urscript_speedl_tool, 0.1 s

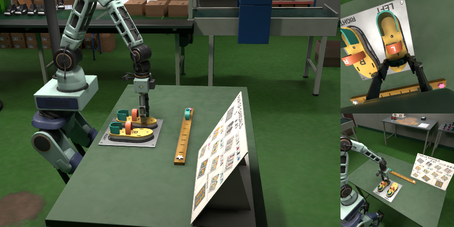R -131 735 1521, 0 100 0, 12 0 99, 59. Base. Camera 1616, -1 43 90, 100 3 0

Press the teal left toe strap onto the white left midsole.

speedl(in_tool([0.000, -0.001, 0.032, 0.00, 0.00, 0.00]), a=5)
rq_move(164)
set_base([0.000, 0.000, 0.00])
